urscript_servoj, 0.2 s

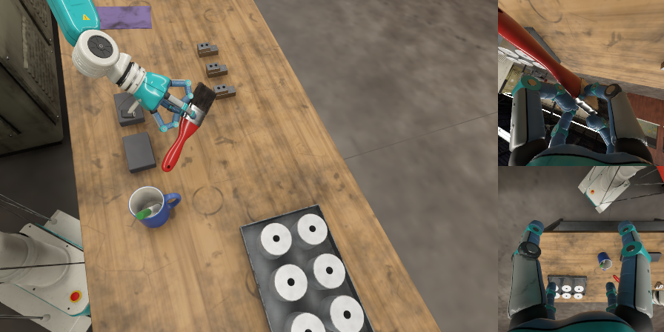R joints 109 22 -52 69 102 -116 -13, 419 3 1296, 0 0 -100, 0 100 0, 126, tips 0 -73 123, 72 0 123, 0 72 123, -72 0 123. L joints 96 100 -119 122 26 -42 73, 490 498 1066, 76 21 -62, -66 23 -72, 10, tips 0 16 122, 19 0 91, 0 -8 122, -20 0 91. Torso joints 526. Camera 727 179 1591, -10 44 -89, 90 41 10
servoj([1.8975, 0.3780, -0.9104, 1.2123, 1.7773, -2.0197, -0.2276]) # right
rq_move(0) # right
set_thumb([0.000, -0.073, 0.123]) # right
set_index([0.072, 0.000, 0.123]) # right
set_middle([0.000, 0.072, 0.123]) # right
set_ring([-0.072, 0.000, 0.123]) # right
servoj([1.6684, 1.7386, -2.0816, 2.1293, 0.4568, -0.7290, 1.2709]) # left
rq_move(234) # left
set_thumb([0.000, 0.016, 0.122]) # left
set_index([0.019, 0.000, 0.091]) # left
set_middle([0.000, -0.008, 0.122]) # left
set_ring([-0.020, 0.000, 0.091]) # left
set_torso([0.526])

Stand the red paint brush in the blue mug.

servoj([1.5989, 1.8101, -2.0469, 2.2081, 0.1077, -0.6886, 1.3578]) # left
rq_move(255) # left
set_thumb([0.000, 0.004, 0.115]) # left
set_middle([0.000, 0.007, 0.113]) # left
